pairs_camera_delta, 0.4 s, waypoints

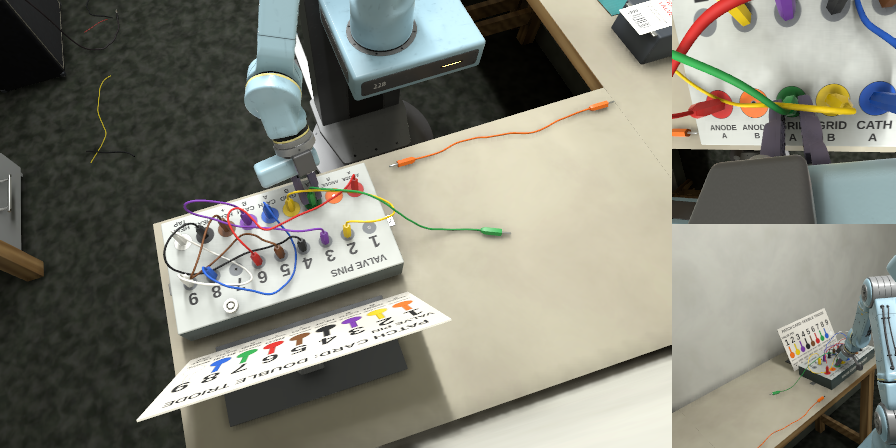R -40 -55 801, 29 79 55, -91 41 -11, 13. Camera 780, -7 -42 -91

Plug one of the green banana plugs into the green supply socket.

position x=-1 y=-1 z=+0 rotation rx=+0.0 ry=-0.2 rz=+0.2 grip=+11
